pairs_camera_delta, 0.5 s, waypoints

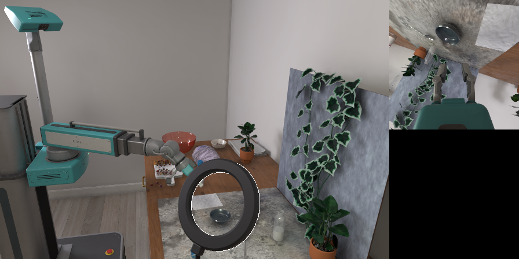R 22 233 1265, 65 75 6, -14 5 99, 29. Camera 794, 0 -94 -34

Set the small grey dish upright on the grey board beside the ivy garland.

position x=+0 y=+87 z=+32
